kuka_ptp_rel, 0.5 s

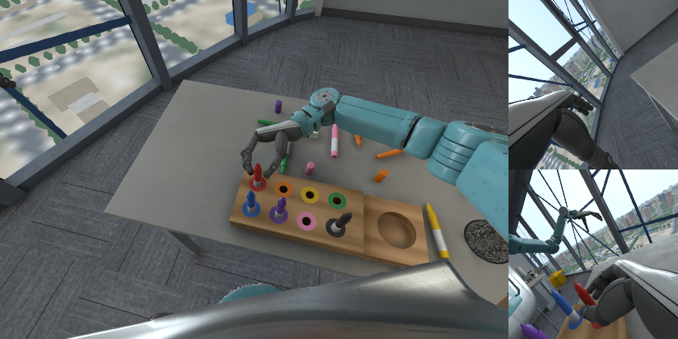R joints 62 34 -74 70 142 -74 -24, 410 -69 91, -84 46 -29, 48 88 -1, 23, tips 15 29 124, 21 67 126, 4 66 125. L joints 41 57 -4 104 60 -78 6, 560 410 220, 14 -3 -99, -98 17 -14, 96, tips 15 12 123, 21 -106 124, 4 -106 125. Torso joints 238. Base. Head -10 60. Camera 163 -12 526, 50 -9 -86, -18 -98 0

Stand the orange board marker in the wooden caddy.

R: PTP_REL {A1 1.80, A2 1.03, A3 0.59, A4 0.53, A5 -0.54, A6 -0.99, A7 0.66}
R: GRIP(34.1)
R: SET_thumb({thumb_x -0.1, thumb_y -2.5, thumb_z 0.0})
R: SET_index({index_x 0.0, index_y 1.2, index_z 0.0})
R: SET_middle({middle_x 0.0, middle_y 1.9, middle_z 0.0})
